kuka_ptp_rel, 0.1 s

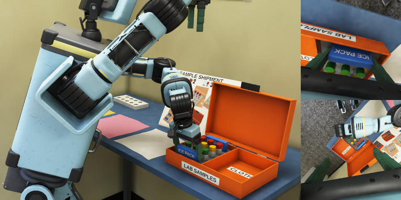R joints 153 9 -89 62 -53 115 -118, 430 -45 534, 0 0 -100, 0 100 0, 110. L joints 103 -2 -100 91 72 -91 130, 425 -62 72, 23 15 -96, -56 83 0, 100. Torso joints 465. Base. Camera 93 -1263 636, 15 95 -28, 99 -15 2

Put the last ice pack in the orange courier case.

L: PTP_REL {A1 -0.23, A2 -0.02, A3 -0.15, A4 -0.11, A5 -0.22, A6 0.15, A7 -0.01}
L: GRIP(87.9)
